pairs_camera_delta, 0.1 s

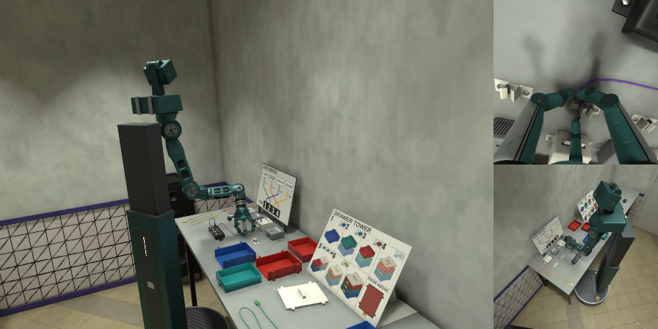R -15 385 1906, 8 96 25, -19 -24 95, 40, tips 0 -11 153, 9 5 153, -56 32 152. Base. Camera 825, -6 -97 -23

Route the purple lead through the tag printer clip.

position x=+1 y=+3 z=-1 rotation rx=-0.2 ry=-0.2 rz=-0.2 grip=+1 thumb thumb_x=+0 thumb_y=+2 thumb_z=-1 index index_x=+1 index_y=+1 index_z=-2 middle middle_x=-2 middle_y=+1 middle_z=+0 | base forward=+0 left=+0 turn_left=+0.0
